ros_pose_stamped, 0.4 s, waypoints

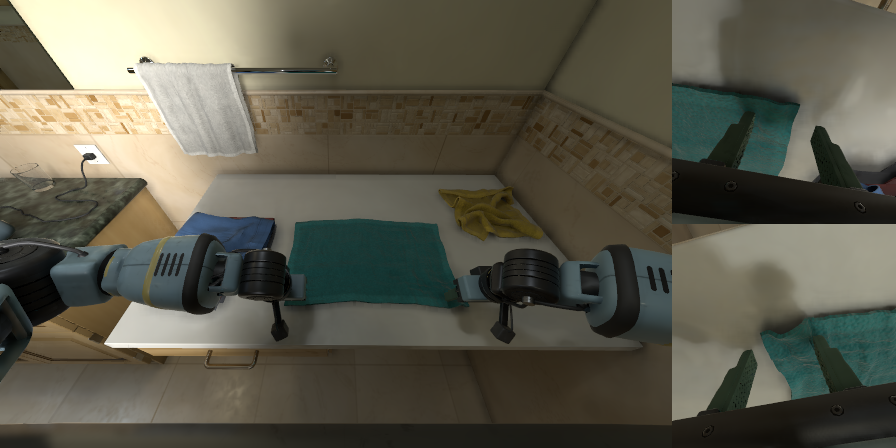R 443 -311 814, 31 0 -95, 0 100 0, 60. L 449 120 812, 32 0 -95, 0 100 0, 60. Base. Head 0 46. Camera 187 0 1331, 70 0 -72, 0 -100 0
right_pose: {position: {x: 0.4431, y: -0.3111, z: 0.8143}, orientation: {x: -0.001, y: 0.988, z: 0.002, w: 0.155}}
right_gripper: {position: 0.0602}
left_pose: {position: {x: 0.4490, y: 0.1196, z: 0.8121}, orientation: {x: 0.000, y: 0.987, z: 0.002, w: 0.163}}
left_gripper: {position: 0.0600}
base: {forward: 0.0000, left: 0.0000, turn_left: 0.000}
head: {pan: 0.001, tilt: 0.798}

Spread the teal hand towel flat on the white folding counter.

right_pose: {position: {x: 0.4430, y: -0.3139, z: 0.8160}, orientation: {x: -0.001, y: 0.988, z: 0.002, w: 0.156}}
left_pose: {position: {x: 0.4489, y: 0.1215, z: 0.8136}, orientation: {x: 0.000, y: 0.987, z: 0.002, w: 0.164}}
base: {forward: 0.0000, left: -0.0001, turn_left: 0.000}
